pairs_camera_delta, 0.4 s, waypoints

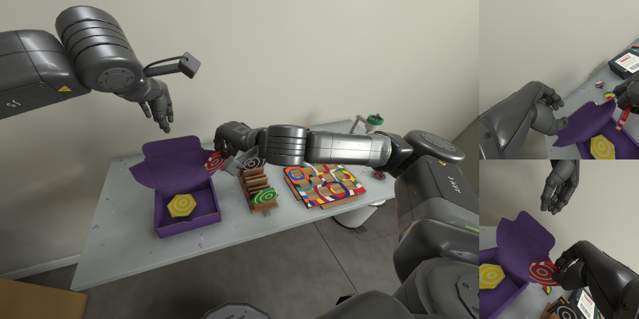R -49 -20 502, -32 43 84, -56 -81 20, 3, tips 15 37 124, 21 55 126, 4 56 125, -13 51 122, -28 52 109. L -179 -91 440, -3 63 78, 17 77 -62, 22, tips 15 -28 124, 21 -65 126, 4 -65 125, -12 -66 122, -28 -68 109. Base. Camera 546, 1 -73 -69

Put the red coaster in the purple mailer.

R: position x=-118 y=+82 z=+10 rotation rx=+8.7 ry=-22.1 rz=-10.4 grip=-3 thumb thumb_x=+2 thumb_y=+17 thumb_z=-6 index index_x=-1 index_y=-11 index_z=-5 middle middle_x=+0 middle_y=-4 middle_z=-2 ring ring_x=+0 ring_y=-1 ring_z=-1 little little_x=+0 little_y=+1 little_z=+0 | L: position x=-10 y=+13 z=+23 rotation rx=+2.2 ry=+1.7 rz=+2.4 grip=+1 thumb thumb_x=+0 thumb_y=+0 thumb_z=+0 index index_x=+0 index_y=+0 index_z=+0 middle middle_x=+0 middle_y=+0 middle_z=+0 ring ring_x=+0 ring_y=+0 ring_z=+0 little little_x=+0 little_y=+0 little_z=+0 | base forward=+0 left=+0 turn_left=+0.0
